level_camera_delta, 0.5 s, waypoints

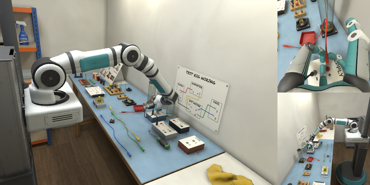R 162 578 1266, -25 57 78, 59 73 -34, 5, tips 0 -3 131, 89 -29 145, 12 15 131, -7 5 131, -89 -29 145. Base. Camera 665, 2 36 93, 100 -7 0

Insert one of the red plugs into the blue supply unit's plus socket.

R503513488500500501495t500511489i500500500m492493493r510491490l500500500 B500500500
